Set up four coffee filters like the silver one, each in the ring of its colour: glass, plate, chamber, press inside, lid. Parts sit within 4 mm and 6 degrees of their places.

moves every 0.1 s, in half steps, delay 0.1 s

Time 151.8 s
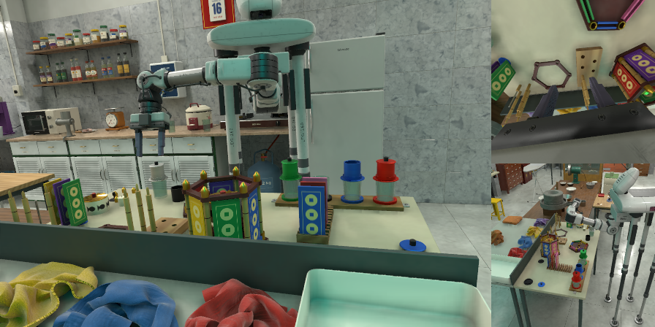C514 R427552499494594467599500484064e519495499

R597496441
R597496439500496500500e601510511
R595498440e598516516
R595498440498498498500
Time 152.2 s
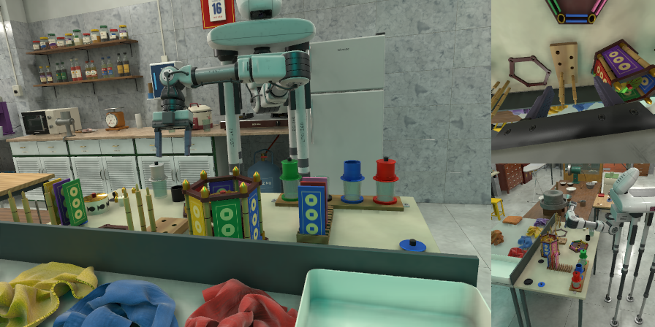C514 R448551486495594467599501486076e542497501

R597498441498498498500
R597498441498498500500
R597498441498498500500
R597498441498498500500
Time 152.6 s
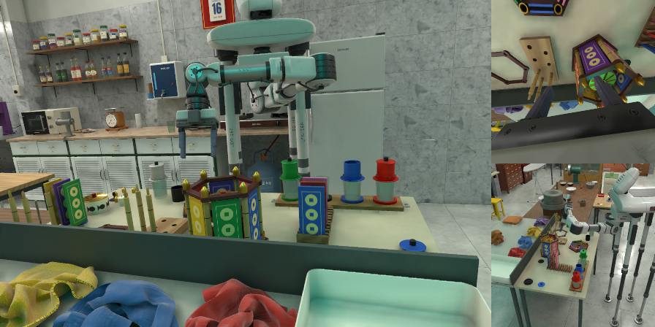C514 R466551475495594465599500487076e556499506

R595498442498496500500
R597500441
R597498439498498498500
R597498439498498498500
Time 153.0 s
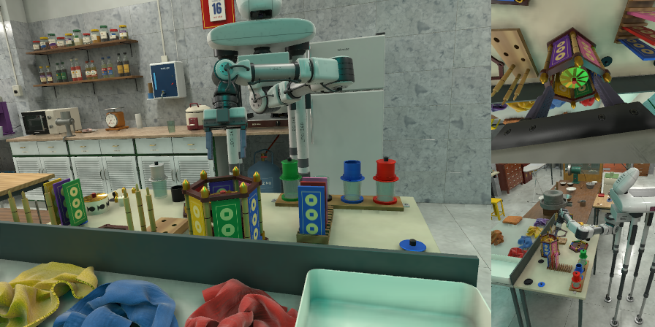C514 R487550462496593464599500489076e572501514

R597498441
R597498441498498500500
R597498441498496500500
R597498441498496500500
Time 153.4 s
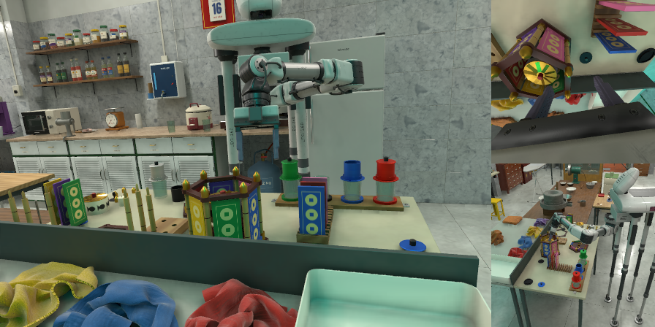C514 R510550448497593463600500491076e584505524

R595498440
R595498440498498500500
R595498442
R597500441496498498500
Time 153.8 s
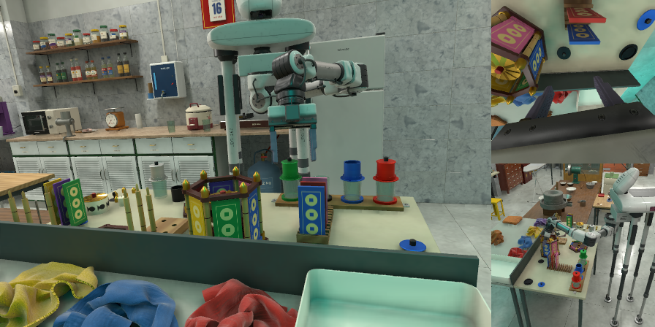C514 R528549437497593463600500492076e587506527

R597502441e506520503
R595508442498498500500
R595514442498496500500
R593522442
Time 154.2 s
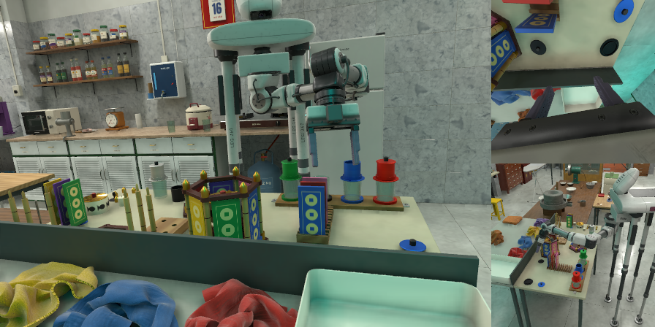C514 R551551423498592461600500494076e588511527

R592532444498498500500
R588544446498498500500
R584554449
R574568453498498498500
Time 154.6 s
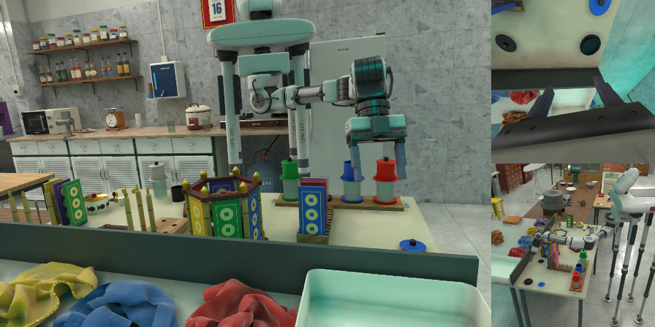C514 R570559411498592461600500495076e585517523

R565580458
R551592465498498498500
R540602474498498500500
R527606482
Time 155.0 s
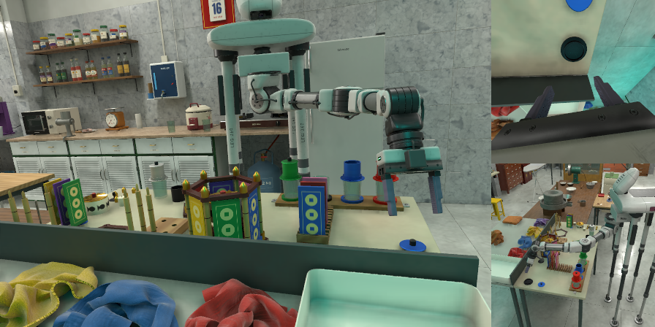C514 R581575404498592460600500496076e581523519

R517602488
R505582494
R502558498
R500530500
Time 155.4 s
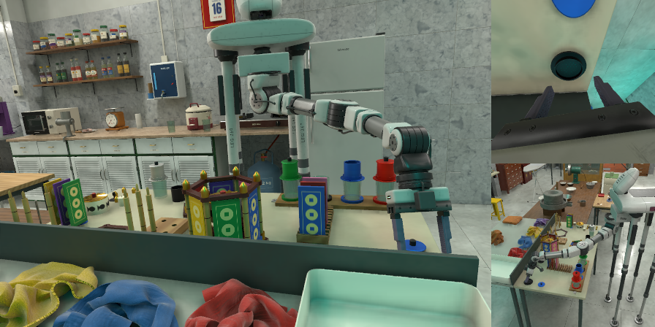C514 R584596402498591460600500496076e575535516

hold
hold
hold
hold
R498504500
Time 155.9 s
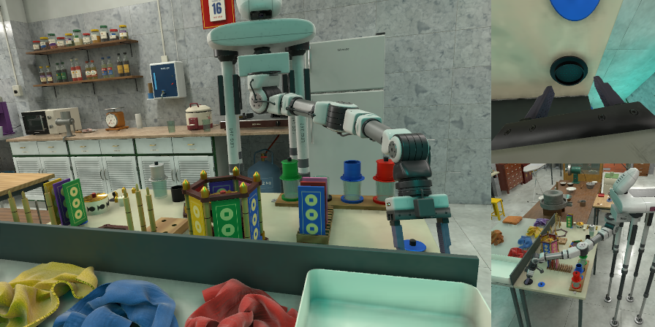C514 R584597402498591459600500496076e575535516

R494510501498500498500
R494514501
R496516500500500500478
R498516498
